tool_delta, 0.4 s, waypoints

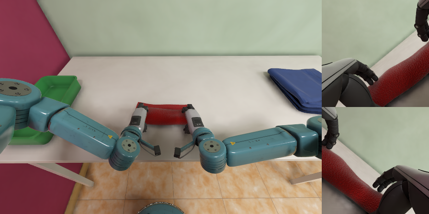R 104 457 308, -9 86 50, 0 -51 86, 64, tips 15 7 124, 21 87 126, 4 87 125. L -67 457 314, 8 86 51, 0 51 -86, 64, tips 15 -7 125, 21 -86 126, 4 -87 125. Base. Head 0 50. Camera 1291, 0 77 64, 100 0 0

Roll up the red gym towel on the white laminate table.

R500501506506500501480t501515499i500491499m500494500 L499499507493500499481t501486499i500509499m500506500 B500500500
